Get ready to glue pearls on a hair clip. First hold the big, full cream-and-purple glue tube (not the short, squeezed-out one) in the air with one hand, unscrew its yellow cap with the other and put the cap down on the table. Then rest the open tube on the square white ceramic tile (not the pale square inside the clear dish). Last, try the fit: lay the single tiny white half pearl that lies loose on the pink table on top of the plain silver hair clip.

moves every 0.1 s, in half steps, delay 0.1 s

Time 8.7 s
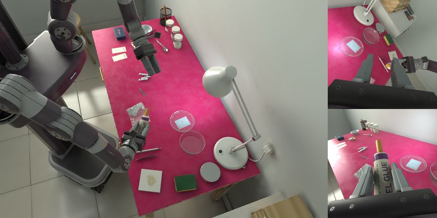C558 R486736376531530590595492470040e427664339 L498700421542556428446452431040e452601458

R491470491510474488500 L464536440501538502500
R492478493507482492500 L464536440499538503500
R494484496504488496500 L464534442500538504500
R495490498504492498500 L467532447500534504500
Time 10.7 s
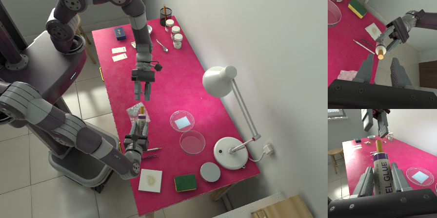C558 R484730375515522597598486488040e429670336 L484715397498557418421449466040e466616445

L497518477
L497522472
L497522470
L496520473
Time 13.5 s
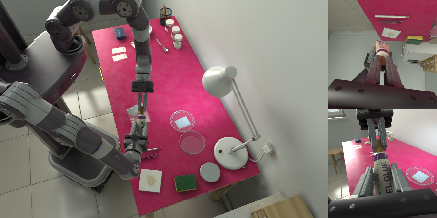C558 R484730374515522596598487488040e429670336 L484723387499558419600506503014e472622436

L497496499501438587500
L497498499501438587500
L497498499501438587500
L497496499502440586500
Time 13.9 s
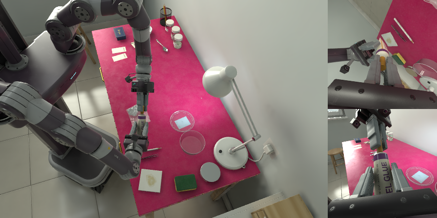C558 R484730374515522596598487488040e429670336 L484723388499558419571557540014e473621436

L497496499501438587500
L497498499500438585500
L497498499501438587500
L497498499501440587500
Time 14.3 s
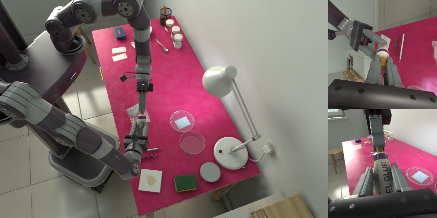C558 R484730374515522596598487488040e429670336 L484723387499558419489581558014e474621436

L497498499501440584500
L497498499501440584500
R496496502501500497500 L497498499502438586500
L497498499502452566500
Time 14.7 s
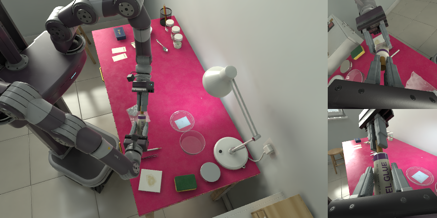C558 R484730374515522596598487488040e429670336 L484723387498558419428555541014e474621436

L497498499500478531500
R498498501
L499498498498500501500
hold
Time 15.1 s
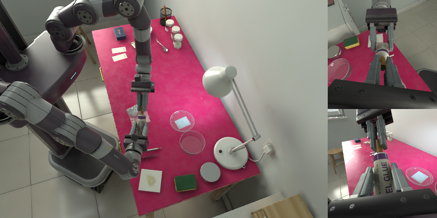C558 R484730375515522596598486488040e429670336 L484723388499558419407530523014e474621436

L497498499
R496498502500500500509 L497498499500500500522
hold
hold
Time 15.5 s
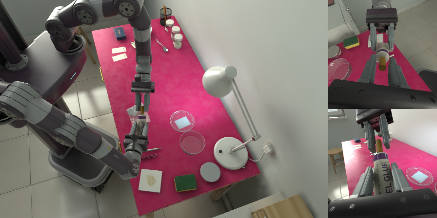C558 R484730375515522596598486488041e429670336 L484723387499558419407529523036e474621436

hold
L497498499499514480500
L497498499498540445500
L497498499497558421500
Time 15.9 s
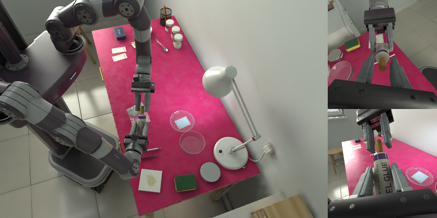C558 R484730375515522596598486488041e429670336 L484723387498558418413540530036e474621436

L496498502497562412500
L496498502497562412500
L498498501497562412500
L497498499498562414500
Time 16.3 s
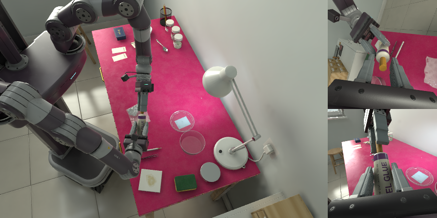C558 R484730375515522596598486488041e429670336 L484723387498558418476579556036e474621436

L497498499498562414500
L497498499498562414500
L497498499497562412500
L497498499497562412500
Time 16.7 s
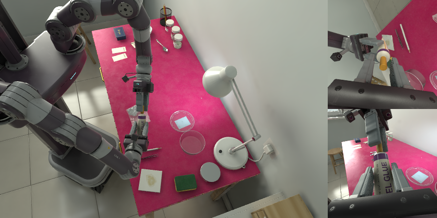C558 R484730375515522596598486488041e429670336 L484723387498558418553570548036e473622436

L498498501497562412500
L496498502497560412500
L498498501497560412500
L497498499499562411500
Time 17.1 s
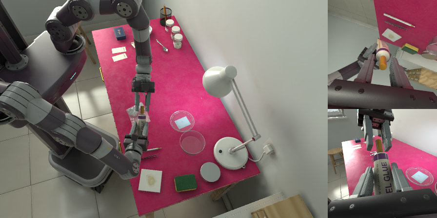C558 R484730375515522596598486488041e429670336 L484723387498557418596525515036e472622437

L497498499499562413500
L497498499498562414500
L498498501497562412500
L498498501497562412500
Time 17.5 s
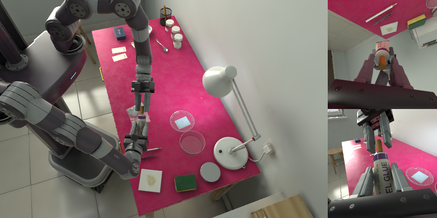C558 R484730375515522596598486488041e429670336 L484723387498558418587461470036e471622437

L496498500498560414500
L497498499497562412500
L498500501497562412500
L498500501498560414500
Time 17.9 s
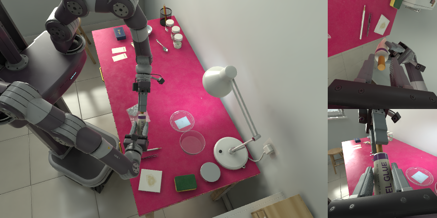C558 R484730375515522596598486488041e429670336 L484723387498557418514419443036e469622437

L498498501497562412500
L496498500498548432500
L497498499499522467500
L497498499
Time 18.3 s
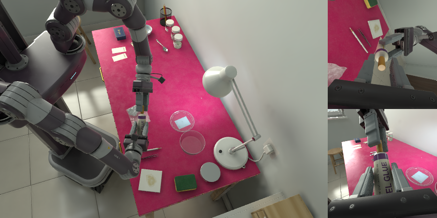C558 R484730375515522596598486488041e429670336 L484723387498558418449429451036e467623437

hold
hold
L498498501500500500464
hold
hold
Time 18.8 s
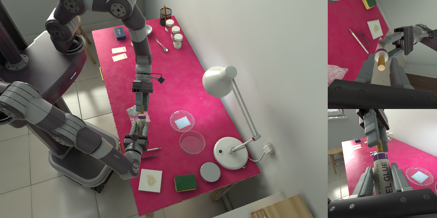C558 R484730375515522596598486488041e429670336 L484723387498558418448429451028e467623437

hold
L497498499501486520500
L497498499501462555500
L497498499501444580500
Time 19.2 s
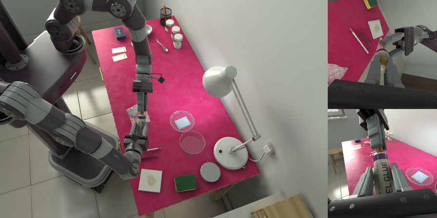C558 R484730375515522596598486488041e429670336 L484723387499558419455427449014e467623437

L497498499502440586500
L497496499502440586500
L496498500502438586500
L496498500502440586500
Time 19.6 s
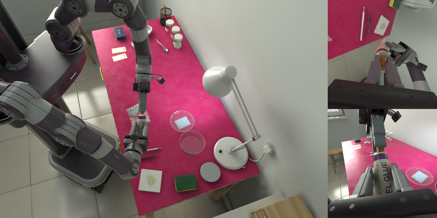C558 R484730375515522596598486488041e429670336 L484723387498558419520420443014e469622437

L497498499501440587500
L497498499501440587500
L497498499502438586500
L497496499502438586500
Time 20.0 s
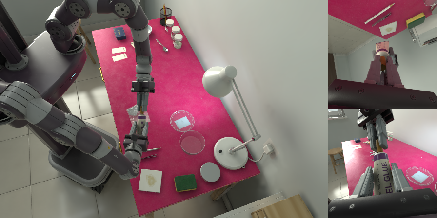C558 R484730375515522596598486488041e429670336 L484723387498558418589464473014e471622437

L496496500501440587500
L497498499501440587500
L497498499501440587500
L497498499501440587500
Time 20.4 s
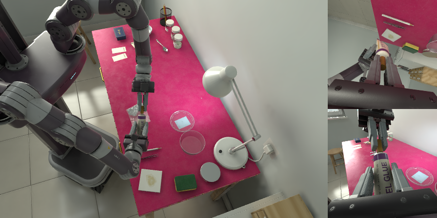C558 R484730375515522596598486488041e429670336 L484723388499558419594528519014e472622436

L497498499502438586500
L496496497502438586500
L496496497501438587500
L497498499501438587500
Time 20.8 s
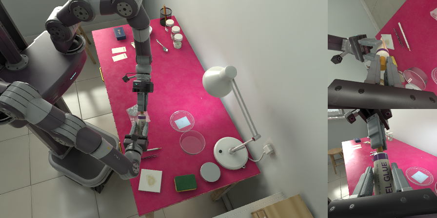C558 R484730375515522596598486488041e429670336 L485723387499559419541574553014e473621436

L497498499500440585500
L497498499501438587500
L497498499501438587500
L497498499501438587500
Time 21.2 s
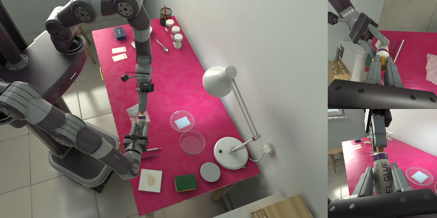C558 R484730374515522596598486488041e429670336 L484723387498558419472578556014e473621436

L497498499502438586500
L496496502502454566500
L497492508500478531500
L498492510
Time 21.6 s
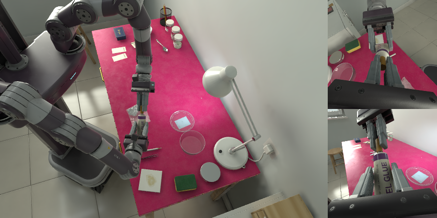C558 R484730375515522596598486488041e429670336 L484723387498558418412538529014e474621436

hold
hold
hold
L497492508
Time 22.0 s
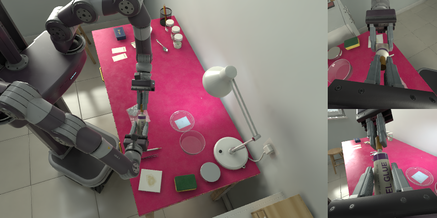C558 R484730375515522596598486488041e429670336 L484722389498557418408531524014e474621438

L498486519502500499500
L502484535504502498500
L504486549507506496500
L510504562513510491500
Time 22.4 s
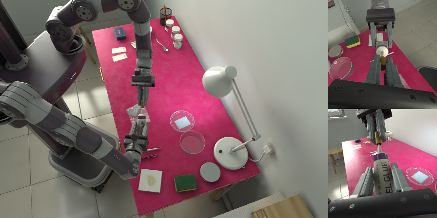C558 R484730375515522596598486488041e429670336 L485720395498559419409532526014e473618441

R497498499 L516526568519516488500
R499500494498504501500 L520540573525520488500
R501504484497508504500 L524546575529522486500
R505510469495514507500 L524546575530522483500
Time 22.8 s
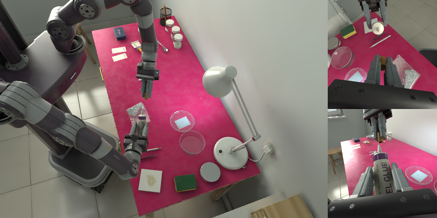C558 R484731374516522596598486487041e429670336 L488724408494568427414534539014e473618449

R506514454491522509500 L523546573530522483500
R508518445488528512500 L525546577531522482500
R510522439487530513500 L525546577530522483500
R510524435487532513500 L525544577530520483500
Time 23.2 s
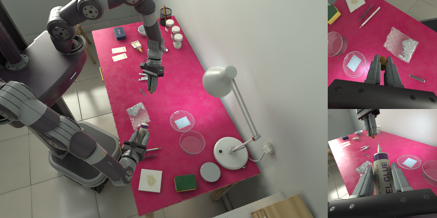C558 R486735363531531590595493470041e426667332 L494736426493584447428533561014e475621454

R511524432487532513500 L525544577530520483500
R509524433486532516500 L527544578531522482500
R510524435486532516500 L527544578531522482500
R511524432485532514500 L527544578530522483500
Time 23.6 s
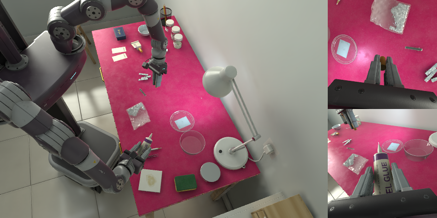C558 R489740349547543577585499448041e423663327 L500746443497594466443526578014e476626458

R509524433485532514500 L527544578530522483500
R509522433485534514500 L527544578530522483500
R507524434487532513500 L527542576530520483500
R506522439488530512500 L523544564526516485500
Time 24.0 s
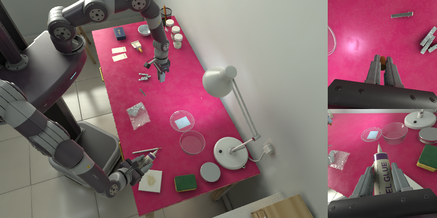C558 R492746334559556558570501429041e421660324 L506756460504599486459514590014e478633462

R505518446488526512500 L518548549521514488500
R503512461491518509500 L510552529514510493500
R502506477494512505500 L502552513
R499502489 L499542503
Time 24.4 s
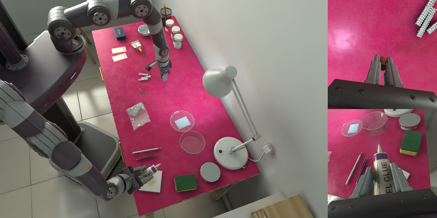C558 R493750324563564544557501418041e420659322 L509767469509600498467505594014e480643464

L498530501501500497500
L497518499
L497508499
hold
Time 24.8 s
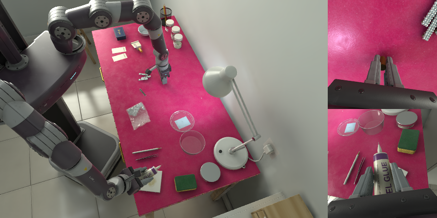C558 R493750323563565542556500417041e420659322 L510773470510599499467505594014e481650464

hold
L497502499
hold
L497504499
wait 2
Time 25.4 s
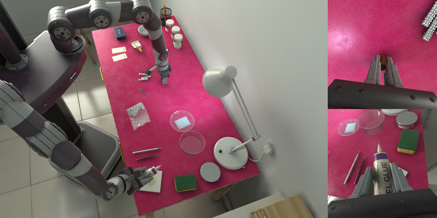C558 R493750323563565542556500417041e420659322 L510773470510599499467505594014e481650464

L497504499500500500536
hold
hold
hold
R498500501 L496488500
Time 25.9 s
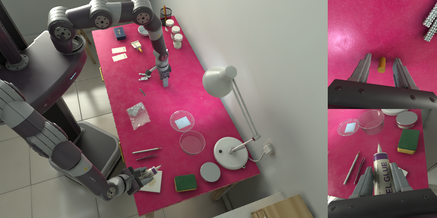C558 R493750323563565542556500417041e420659322 L510774469510599499467504594050e481651464

R504508503 L494476501
R507518505 L492458502499500498500
R512530507 L489438501498500496500
R512532507 L487434497498500492500
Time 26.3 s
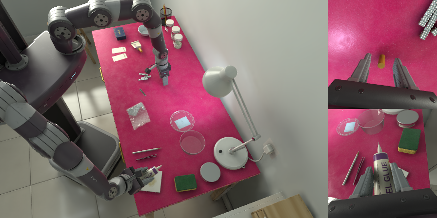C558 R494752323563565543556500417041e421662323 L509771470511599499467505594050e481646464

R510526506 L485448496499500489500
R509520505 L480460496498500487500
R507518505 L480464496497500486500
R509518505 L481462494496500484500
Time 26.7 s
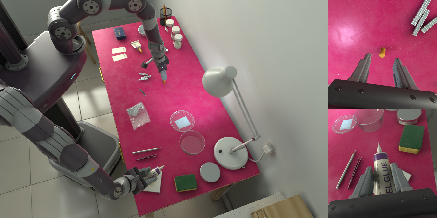C558 R497759325563565543556501417041e422669324 L507758469519598498468508594050e472636464

R506520504 L479460493497500479500
R505520502 L476458492496500478500e416486488
R503518501 L478462491497500479500
R501516502 L483472493496500484500
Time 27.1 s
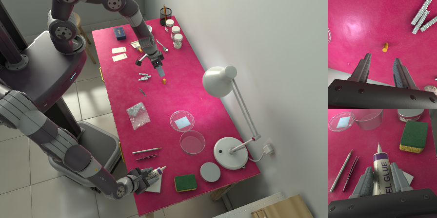C558 R499764326563565543556500417041e423675325 L504749468534594496469516594050e453633461

R500514500 L489484496497500490500
R498514501 L493494499
R498512501
R497506499
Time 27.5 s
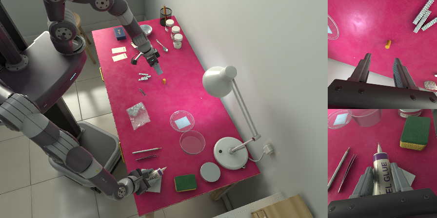C558 R500768326563565543556500417041e423679326 L502744467542591494471519594050e444632459

R497502499
hold
hold
hold
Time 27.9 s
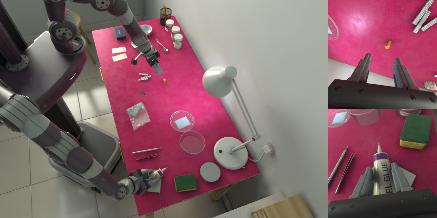C558 R500769326563565542556500417041e422681326 L502744467542591494471519594050e444632459

hold
hold
R496498502
hold
hold
R498498501500500500529
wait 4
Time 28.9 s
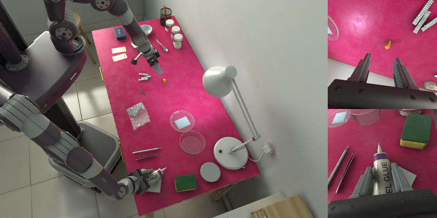C558 R500769326563565542556500417041e422681326 L502745467542591494471519594050e444632459

hold
hold
hold
hold
R497492499
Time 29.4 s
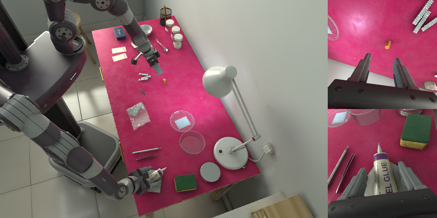C558 R500769327563565542556500417070e422681326 L502745467542591494471519594050e444632459

R497482499
R496468500
R490454498
R478444491
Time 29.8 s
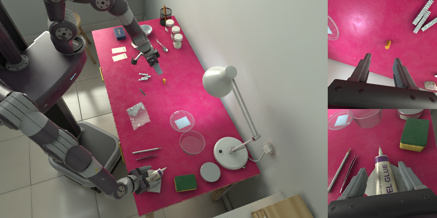C558 R499766326563565542556500417070e423677326 L502745467542591494471519594050e444632459

R461442484
R444446477
R429450468
R421456466
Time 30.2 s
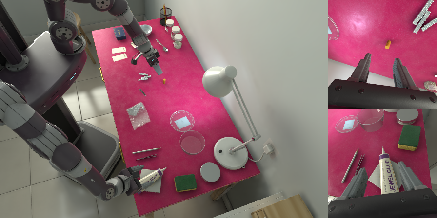C558 R490753322563565542555499417070e419662323 L502745467542591494471519594050e444632459

R418458465
R418458465
R418456465502500499500
R423460467
